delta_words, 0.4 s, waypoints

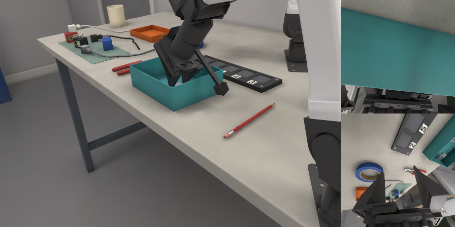R 85 206 940, -33 94 -8, -26 -17 -95, 75. L -4 303 696, -38 74 56, -83 0 -56, 39. Camera 323, -4 49 87, 100 8 0

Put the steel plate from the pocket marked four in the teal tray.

L right 1 down 2 near 1 tipaway 0 open 16
